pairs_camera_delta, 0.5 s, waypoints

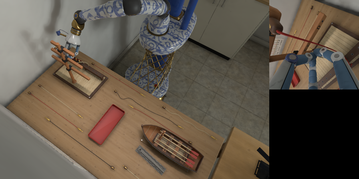R -415 -207 1184, -41 84 35, 36 -20 91, 0, tips 0 -1 141, 11 1 144, -11 1 145. Base. Camera 1152, 6 -47 -88

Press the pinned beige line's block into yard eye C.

position x=+3 y=-3 z=+2 rotation rx=+0.1 ry=+0.0 rz=-0.1 grip=+4 thumb thumb_x=+0 thumb_y=-5 thumb_z=+5 index index_x=+2 index_y=+6 index_z=+2 middle middle_x=-1 middle_y=+6 middle_z=+2 | base forward=+0 left=+0 turn_left=+0.0
